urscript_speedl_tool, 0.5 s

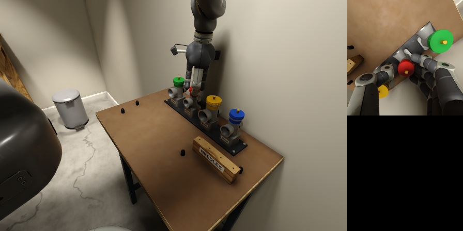R 92 323 599, -4 100 2, 12 -2 99, 37, tips 0 -29 176, 30 22 177, 0 32 179, -30 23 177. Camera 458, 2 61 79, 100 -3 0

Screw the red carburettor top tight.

speedl(in_tool([0.004, 0.003, 0.001, -0.09, -0.03, 2.14]), a=5)
rq_move(220)
set_thumb([0.000, 0.013, -0.004])
set_index([0.000, -0.005, -0.003])
set_middle([0.000, -0.007, -0.002])
set_ring([0.000, -0.003, -0.002])
